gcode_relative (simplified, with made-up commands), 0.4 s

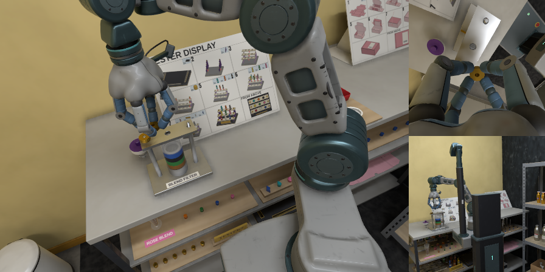R 380 281 226, 0 0 -100, -99 12 0, 23, tips 0 -20 156, 21 0 156, 0 21 156, -21 0 156. Base. Camera -35 208 553, 72 -7 -69, -20 -97 -11

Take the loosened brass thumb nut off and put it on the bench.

G91 G1 X-23.7 Y46.0 Z-16.6 A0.2 B0.1 C-15.5 S8.0
